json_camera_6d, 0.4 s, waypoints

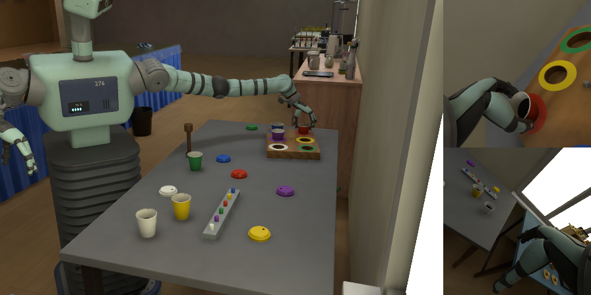R -474 42 914, 0 94 35, 88 16 -44, 81, tips 13 -10 103, 18 89 104, 3 90 105. L 358 -92 1709, 0 94 35, -95 -11 28, 48, tips 12 -9 104, 20 -70 105, 6 -69 105. Base. Camera 575, 0 -94 -35
{"right": {"position": [-0.474, 0.042, 0.914], "rotation": [0.471, -0.307, 0.827, 0.882, 0.165, -0.441], "gripper": 0.081, "thumb": [0.013, -0.010, 0.103], "index": [0.018, 0.089, 0.104], "middle": [0.003, 0.090, 0.105]}, "left": {"position": [0.358, -0.092, 1.709], "rotation": [-0.298, 0.335, -0.894, -0.955, -0.106, 0.278], "gripper": 0.048, "thumb": [0.012, -0.009, 0.104], "index": [0.020, -0.070, 0.105], "middle": [0.006, -0.069, 0.105]}, "base": [0.000, 0.000, 0.000]}

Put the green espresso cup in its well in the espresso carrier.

{"right": {"position": [-0.474, 0.042, 0.914], "rotation": [0.471, -0.308, 0.827, 0.882, 0.165, -0.441], "gripper": 0.081, "thumb": [0.013, -0.010, 0.103], "index": [0.018, 0.089, 0.104], "middle": [0.003, 0.090, 0.105]}, "left": {"position": [0.356, -0.122, 1.696], "rotation": [-0.306, 0.334, -0.891, -0.952, -0.110, 0.285], "gripper": 0.076, "thumb": [0.013, 0.005, 0.104], "index": [0.020, -0.083, 0.105], "middle": [0.006, -0.083, 0.105]}, "base": [0.000, 0.000, 0.000]}
